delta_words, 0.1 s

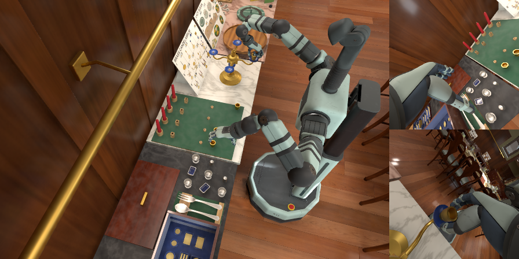R 341 1124 1297, 0 100 -1, 99 0 -14, 42, tips 12 12 105, 20 67 105, 5 66 105, -8 34 55. L 101 990 610, 0 100 0, 93 0 -35, 81, tips 13 10 103, 18 -89 104, 3 -89 105, -11 -90 102. Base. Camera 1344, -2 83 56, 100 2 0

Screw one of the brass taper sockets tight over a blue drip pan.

R up 2 away 1 tipaway 1 ccw 6 open 1t500500500i500500500m500501500r500500500 L right 0 tipaway 0 B500500500
